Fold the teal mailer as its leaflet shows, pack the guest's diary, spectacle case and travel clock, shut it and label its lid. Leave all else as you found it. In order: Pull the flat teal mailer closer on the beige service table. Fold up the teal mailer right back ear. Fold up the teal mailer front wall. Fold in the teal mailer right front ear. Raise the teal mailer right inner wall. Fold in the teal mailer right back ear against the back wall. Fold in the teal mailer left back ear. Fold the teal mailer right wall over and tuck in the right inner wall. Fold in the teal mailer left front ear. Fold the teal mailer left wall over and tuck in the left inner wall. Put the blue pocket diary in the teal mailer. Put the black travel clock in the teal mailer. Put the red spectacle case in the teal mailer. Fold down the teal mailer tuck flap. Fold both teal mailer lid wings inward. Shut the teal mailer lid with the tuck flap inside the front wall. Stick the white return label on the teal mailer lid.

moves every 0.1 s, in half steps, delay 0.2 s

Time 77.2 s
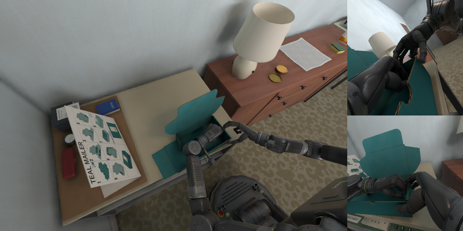C560 R578690328418556490470472591061t513506624i523582625m509582623r487586621l479540554e697702313 L573701336553575540444566450000t512465624i519456621m507457566r490459561l479460555e539685231

hold
Rr505489501
Rr505488501
Rr505487500
Rr505486500
Rr505485499
Rr504484499
Rr504484498
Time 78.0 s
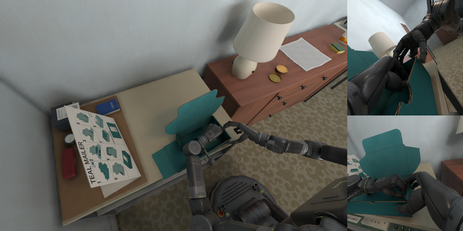C560 R578690328418556491470472591061t513506624i523582625m509582623r487586621l479540554e697702313 L573701336553575540444566450000t512465624i519456621m507457566r490459561l479460555e539685231

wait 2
Rr505486500
Rr505488500
Rr505489501
Rr506490501
Rr506491502
hold
Rr506491502
Rr506490502
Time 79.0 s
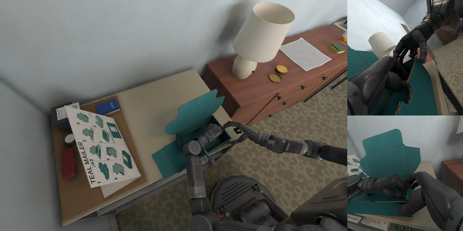C560 R578690328418556490470472591062t513506624i523582625m509583623r487586621l479540554e697702313 L573701336553575540444566450000t512465624i519456621m507457566r490459561l479460555e539685231

Rr506489501
Rr506488500
Rr506486499
Rr505485499
Rr505485499
R478506479r505485499
R481510480 L521518504
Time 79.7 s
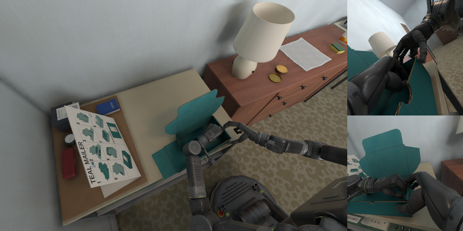C560 R578690328418556491470472591061t513506624i523582625m509582623r487586621l479540554e697702313 L573701336553575540444566450000t512465624i519456621m507457566r490459561l479460555e539685231

R482512481 L519516505
R484516483 L517516504
R485518484r504486499 L515514505
R486520486r503487500 L512514504
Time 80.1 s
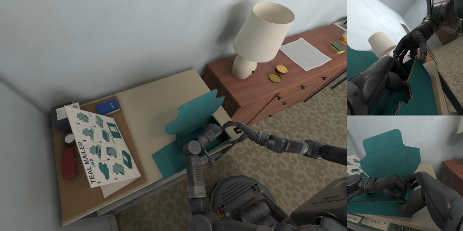C560 R578690328417555490470471591061t513506624i524582625m509582623r488585621l479540554e698702313 L573701336553575539444566450000t512465624i519456621m507457566r490459561l479460555e539685231

R486520486r502487500 L510512504
Rr500488501
Rr499489501
Rr498489502
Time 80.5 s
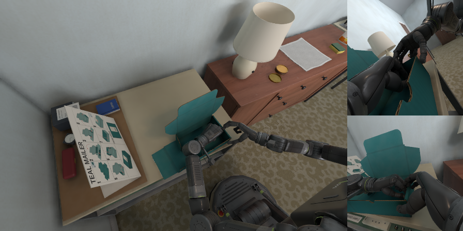C560 R578691328417554489469470590061t513506624i524582625m510583623r489585621l479540554e699702313 L573702335553576539444565450000t513464624i519455622m507457567r490459561l479460555e539685232

Rr499489501
Rr501490501
Rr504492500
Rr507495500
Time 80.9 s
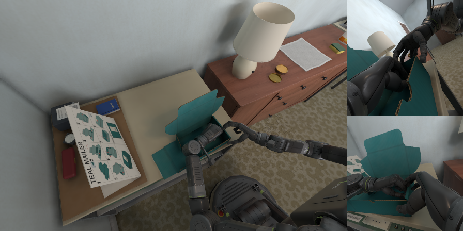C560 R578691328417554489468470590062t513506624i524582625m510584623r484582622l479540554e699702313 L573702335553576539443565450000t513464624i519454622m507457567r490459561l479460555e539684232

R487516488r506497499
Rr506498499
Rr506499498
R490510491i500498500m498499501r502499500e499492513 L510508504t500498499i501492502
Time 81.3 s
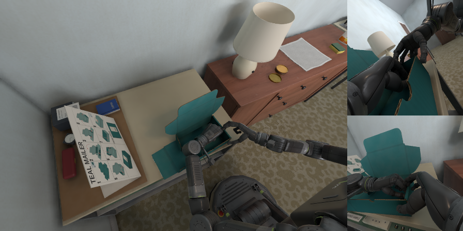C560 R578691328417555488468471590063t513506624i524583625m511584623r485582622l479540554e699702313 L573702335553576539443565450000t513464624i519454622m507457567r490459561l479460555e539684232

R499500496i500499500m500499500r500499501 L503504503t500510501i500480506m500500502r500500502l500500502
R505492502t500499500i500501500m500501500r499498501 L490496497495502504500t500525501i499464506m500502504r500500503l500501504
R512484504t500498500i500501500r499499501 L471480486492500512500t501530500i498460504m500500506r500499503e472466490
R514472503498494490500t500497500i500503500m500502500 L457462479490500517500t501521499i497462500r500500502l500501503e460450486
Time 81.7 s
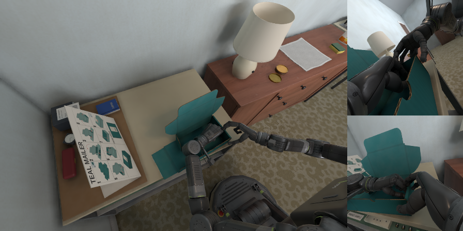C560 R579691327417555486467472590063t513506624i524583625m511585623r486583621l479540554e700701315 L572702335553576538443565450000t512468624i520452623m507457568r490459562l479460556e539685232

R512456502502488467500t500496500i500503500m500503500 L455458475487500520500t501511499i497474497r500500502
R510454509505482448500t501498500i500506500m498504501r503469483l500499502 L455460473486498519500t501502500i497493498
R510460513511472448500t502500500m497503502r505458466l500499504 L455454473488494518500t501499500i499504500m500500501r500501501
R509476518518462458500m497502502r504464460l500499504 L457454474487490516500t501498500i500508501r500501501
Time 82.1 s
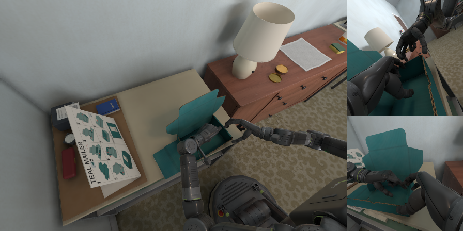C560 R581684328428567482457478588069t512502624i524586625m511587623r485581622l479540554e699695324 L562695331543585531436553445046t514493624i516408625m507456574r490459565l478461559e532676229

R512488523523452471500m498501501r502486468l500500503 L460450475484488515500t500498500i500506501
R511494528525446477500m498500501r500498480l500500502 L462452470484486515500
R508496531524444480500t501500500r501499489 L459460463486484514500t500498500
R504496531525444481500r501500491 L454470456490482513500i500501500
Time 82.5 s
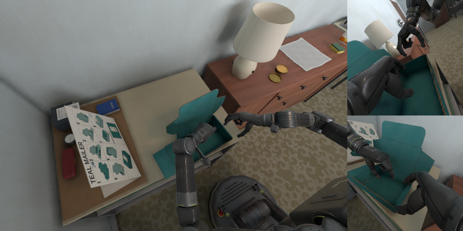C560 R584681333457587477428483567072t514503624i524590625m507590625r490540578l479539558e694676341 L552686325530592525435539435041t514492624i516415625m507457574r490460566l478461559e526666225

R501496530525444481500 L449476449492480512500
R500496528526442483500 L447478444491480510500
R500500522523440488500 L450480445489480511500i500501500
R499506518520440492500 L460484454491482510500
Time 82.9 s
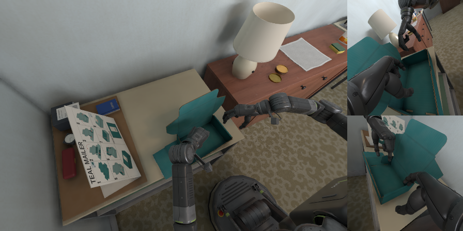C560 R585681340481596481405487528072t515503624i524590625m506590625r491540567l479539559e694662348 L541680314518596521442527423039t515490624i515416626m507457574r490460566l478461559e523656214

R495510515519440494500 L481490475
R491510510518438497500 L497496493
R489510511518436497500 L502498499500500500500
R490506508516446498500
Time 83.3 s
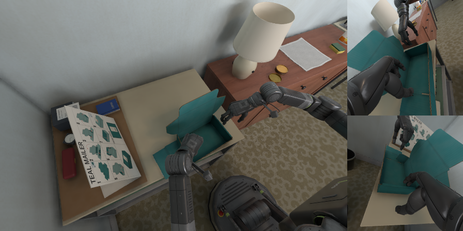C560 R584683344494599490402492482072t515503624i524590625m506590625r491540567l479539559e687656349 L533677307511598518449521417038t515490624i516417626m507457574r490460566l478461559e522648204

R496502501509470501500
R502498499
L504498500
hold
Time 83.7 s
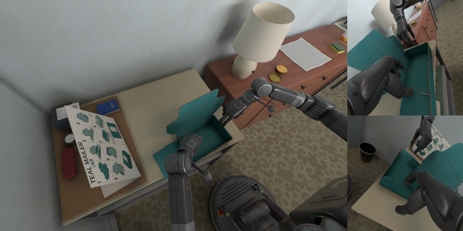C560 R582684346497600497412496452072t515503624i524590625m506590625r491540567l479539559e678654348 L533678307511598518449521417038t515490624i516417626m507457574r490460566l478461559e522648204

hold
hold
R503498497 L501496497
R503498497502500499500 L503496497
hold
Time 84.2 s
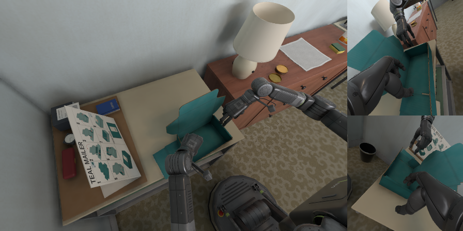C560 R583684346496600497412496452072t515503624i524590625m506590625r491540567l479539559e678654348 L533678307511598518449521417038t515490624i516417626m507457574r490460566l478461559e522648204

hold
hold
R507502501496500495500
R512508502494500490500
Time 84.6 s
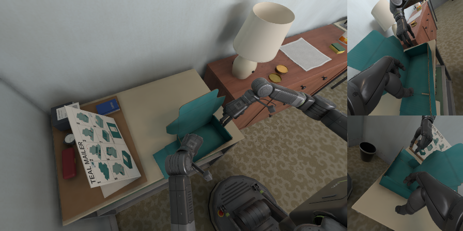C560 R583684346497600498412496452072t515503624i524590625m506590625r491540567l479539559e678654348 L533677306511598518449521417038t515490624i516417626m507457574r490460566l478461559e522648204

R509514501496500491500
R504518499
R504518499
R504516499m500501500
